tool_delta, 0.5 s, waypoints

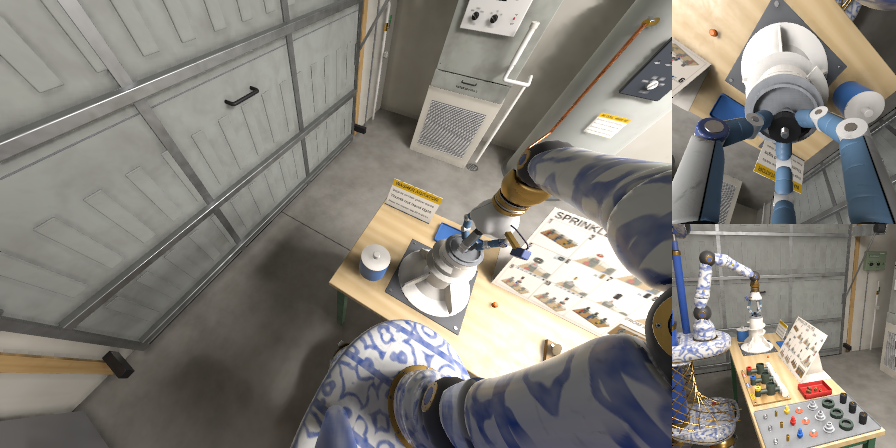R 338 493 282, 0 100 0, -91 0 41, 26, tips 0 -21 146, 19 10 146, -18 10 146. Base. Camera 1483, 0 82 57, 100 0 0

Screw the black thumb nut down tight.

R500501499500500620485t500517492i478488487m522488487
